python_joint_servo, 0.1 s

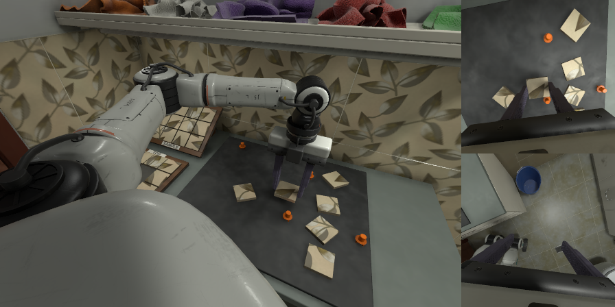R joints 136 61 -119 102 -67 98 -142, 420 -336 219, 0 0 -100, 0 -100 0, 128. L joints 89 59 -88 102 -91 91 73, 460 303 60, 0 0 -100, 49 -87 0, 55. Torso joints 314. Base. Head 56 38. Camera 119 71 476, 44 65 -62, 83 -56 0
right.servo_j([2.366, 1.060, -2.069, 1.786, -1.169, 1.703, -2.481])
right.gripper.move(0.128)
left.servo_j([1.550, 1.023, -1.541, 1.785, -1.581, 1.584, 1.276])
left.gripper.move(0.055)
torso.move(0.314)
base.move(0.000, 0.000, 0.000)
head.move(0.978, 0.663)

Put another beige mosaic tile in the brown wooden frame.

left.servo_j([1.561, 1.167, -1.521, 1.878, -1.562, 1.612, 1.226])
left.gripper.move(0.047)
